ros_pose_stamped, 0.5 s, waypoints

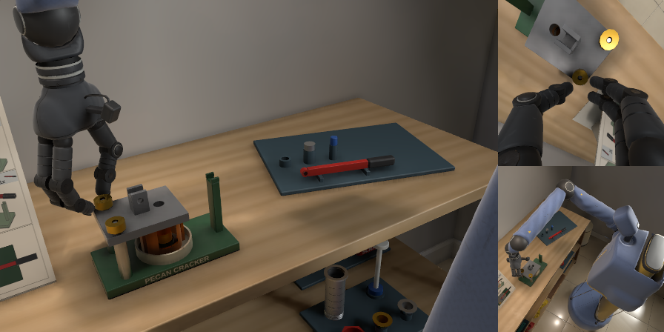R 596 405 123, -1 -1 -100, -57 82 0, 27, tips 0 -26 176, 15 25 178, -15 24 178. Camera -75 464 481, 79 -40 -46, -47 -88 -4
pose: {position: {x: 0.5958, y: 0.4052, z: 0.1233}, orientation: {x: 0.297, y: -0.955, z: 0.002, w: 0.003}}
gripper: {position: 0.0270}
thumb: {thumb_x: 0.0000, thumb_y: -0.0255, thumb_z: 0.1764}
index: {index_x: 0.0152, index_y: 0.0246, index_z: 0.1780}
middle: {middle_x: -0.0152, middle_y: 0.0235, middle_z: 0.1776}

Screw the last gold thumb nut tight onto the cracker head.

pose: {position: {x: 0.5689, y: 0.3953, z: 0.1237}, orientation: {x: 0.297, y: -0.955, z: 0.002, w: 0.002}}
gripper: {position: 0.0162}
thumb: {thumb_x: 0.0000, thumb_y: -0.0247, thumb_z: 0.1767}
index: {index_x: 0.0152, index_y: 0.0237, index_z: 0.1787}
middle: {middle_x: -0.0152, middle_y: 0.0241, middle_z: 0.1776}
